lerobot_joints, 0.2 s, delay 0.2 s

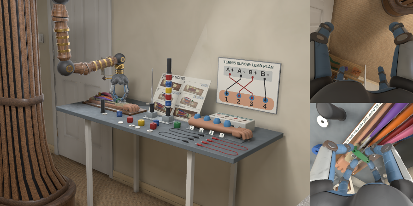R joints 40 -3 -12 102 0 -100 -7, 466 -439 86, 0 1 -100, 93 -36 -1, 67, tips 0 -44 178, 28 0 173, 0 43 179, -28 0 173. L joints -68 -29 87 111 35 -102 42, 463 520 199, 9 -7 -99, -64 -77 -1, 195, tips 0 110 179, 110 0 179, 0 -110 179, -110 0 179. Torso joints 592. Base. Camera -1962 -1677 706, 90 36 -23, 37 -93 1
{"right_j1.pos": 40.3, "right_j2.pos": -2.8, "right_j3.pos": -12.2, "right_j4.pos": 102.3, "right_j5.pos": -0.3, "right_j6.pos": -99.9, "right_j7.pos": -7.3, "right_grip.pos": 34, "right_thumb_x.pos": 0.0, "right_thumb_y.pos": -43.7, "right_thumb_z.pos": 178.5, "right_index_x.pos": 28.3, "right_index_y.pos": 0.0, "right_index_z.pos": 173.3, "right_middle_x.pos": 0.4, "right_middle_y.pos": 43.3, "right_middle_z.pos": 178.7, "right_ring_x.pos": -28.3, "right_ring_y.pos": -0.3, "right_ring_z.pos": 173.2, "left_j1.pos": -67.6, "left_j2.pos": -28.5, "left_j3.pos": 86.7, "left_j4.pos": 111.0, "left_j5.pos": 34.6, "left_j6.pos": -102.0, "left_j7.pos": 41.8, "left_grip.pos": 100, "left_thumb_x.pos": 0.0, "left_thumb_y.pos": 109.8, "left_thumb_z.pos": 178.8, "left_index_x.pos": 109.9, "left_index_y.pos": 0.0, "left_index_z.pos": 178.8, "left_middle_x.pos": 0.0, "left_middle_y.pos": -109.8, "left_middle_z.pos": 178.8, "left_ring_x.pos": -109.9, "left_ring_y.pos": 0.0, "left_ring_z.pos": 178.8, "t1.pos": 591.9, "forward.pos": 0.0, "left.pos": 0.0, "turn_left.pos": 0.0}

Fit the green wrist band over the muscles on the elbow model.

{"right_j1.pos": 40.3, "right_j2.pos": -2.8, "right_j3.pos": -12.2, "right_j4.pos": 102.4, "right_j5.pos": -0.3, "right_j6.pos": -99.9, "right_j7.pos": -7.3, "right_grip.pos": 36, "right_thumb_x.pos": 0.0, "right_thumb_y.pos": -44.7, "right_thumb_z.pos": 178.5, "right_index_x.pos": 29.8, "right_index_y.pos": 0.0, "right_index_z.pos": 173.3, "right_middle_x.pos": 0.2, "right_middle_y.pos": 45.2, "right_middle_z.pos": 178.8, "right_ring_x.pos": -29.8, "right_ring_y.pos": -0.3, "right_ring_z.pos": 173.2, "left_j1.pos": -67.6, "left_j2.pos": -28.5, "left_j3.pos": 86.7, "left_j4.pos": 111.0, "left_j5.pos": 34.6, "left_j6.pos": -102.0, "left_j7.pos": 41.8, "left_grip.pos": 100, "left_thumb_x.pos": 0.0, "left_thumb_y.pos": 109.8, "left_thumb_z.pos": 178.8, "left_index_x.pos": 109.9, "left_index_y.pos": 0.0, "left_index_z.pos": 178.8, "left_middle_x.pos": 0.0, "left_middle_y.pos": -109.9, "left_middle_z.pos": 178.8, "left_ring_x.pos": -109.9, "left_ring_y.pos": 0.0, "left_ring_z.pos": 178.8, "t1.pos": 591.9, "forward.pos": 0.0, "left.pos": 0.0, "turn_left.pos": 0.0}
